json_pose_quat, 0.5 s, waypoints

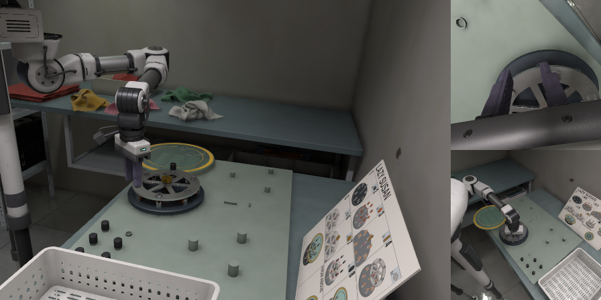R 395 -290 115, 1 0 -100, -13 99 0, 35. Base. Camera 39 -1178 579, 56 74 -36, 81 -58 7
{"arm": {"position": [0.395, -0.290, 0.115], "rotation": [0.003, -0.064, 0.998, 0.000], "gripper": 0.035}, "base": [0.000, 0.000, 0.000]}

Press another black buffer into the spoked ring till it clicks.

{"arm": {"position": [0.298, -0.345, 0.093], "rotation": [-0.002, -0.138, 0.990, -0.001]}}
